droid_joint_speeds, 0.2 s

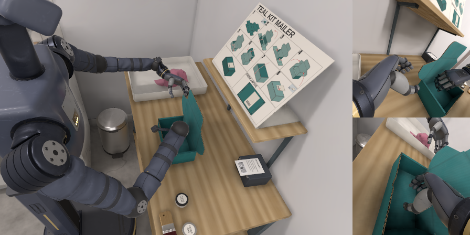R joints 33 7 -47 85 42 -69 -26, 508 70 57, 5 -1 -100, 32 95 0, 50, tips 15 14 124, 21 79 125, 4 79 125, -12 79 121, -27 82 109. L joints 26 46 -23 67 123 -59 -21, 576 286 142, -9 -88 -47, -98 17 -13, 52, tips 15 -13 125, 21 -80 125, 4 -80 126, -13 -81 121, -27 -83 109. Torso joints 781. Base. Camera 258 -550 920, 24 64 -73, 96 -27 9

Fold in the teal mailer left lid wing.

[0.00, 0.00, 0.00, 0.00, -0.01, 0.00, 0.00, 0.48, 0.000, 0.000, 0.000, 0.000, 0.000, 0.000, 0.000, 0.000, 0.000, 0.000, 0.000, 0.000, 0.000, 0.000, 0.000, 0.11, -0.17, -0.06, -0.29, 0.08, 0.12, 0.60, 0.46, 0.000, 0.000, 0.000, 0.000, 0.000, 0.000, 0.000, 0.000, 0.000, 0.000, 0.000, 0.000, 0.000, 0.000, 0.000, 0.000, 0.000, 0.000, 0.00]
